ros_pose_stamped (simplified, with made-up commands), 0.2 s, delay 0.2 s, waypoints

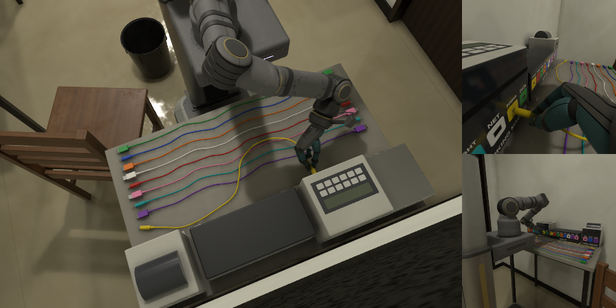R 515 98 53, 67 -1 -74, -2 -100 0, 0, tips 11 34 105, 13 47 106, 5 37 55. Base. Camera 732 -175 974, -34 9 -94, 37 93 -5
pose: {position: {x: 0.5150, y: 0.0981, z: 0.0530}, orientation: {x: 0.934, y: -0.011, z: 0.358, w: 0.003}}
gripper: {position: 0.0000}
thumb: {thumb_x: 0.0110, thumb_y: 0.0343, thumb_z: 0.1045}
index: {index_x: 0.0133, index_y: 0.0473, index_z: 0.1061}
middle: {middle_x: 0.0050, middle_y: 0.0367, middle_z: 0.0547}
base: {forward: 0.0000, left: 0.0000, turn_left: 0.000}

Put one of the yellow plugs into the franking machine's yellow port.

pose: {position: {x: 0.5267, y: 0.1001, z: 0.0536}, orientation: {x: 0.933, y: -0.028, z: 0.358, w: 0.010}}
thumb: {thumb_x: 0.0134, thumb_y: 0.0473, thumb_z: 0.0999}
index: {index_x: 0.0153, index_y: 0.0348, index_z: 0.1019}
middle: {middle_x: 0.0050, middle_y: 0.0377, middle_z: 0.0527}
base: {forward: 0.0000, left: 0.0001, turn_left: 0.000}
